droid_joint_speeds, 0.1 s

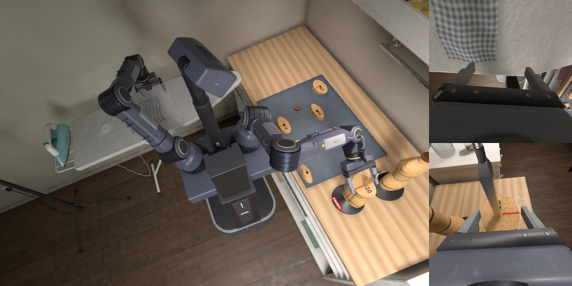R joints 14 -60 -83 109 -113 79 -69, -363 -481 231, -76 -1 -64, -2 100 0, 89. L joints -16 17 -10 96 -18 71 13, 441 221 302, 0 0 -100, 0 -100 0, 110. Torso joints 525. Base. Camera -507 -2 1260, 48 1 -87, -31 -93 -19

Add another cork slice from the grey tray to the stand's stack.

[0.03, 0.15, 0.13, 0.25, 0.15, 0.14, 0.21, 0.19, 0.00, 0.00, 0.00, 0.00, 0.00, 0.00, 0.00, 0.00, 0.000, 0.000, 0.000, 0.00]
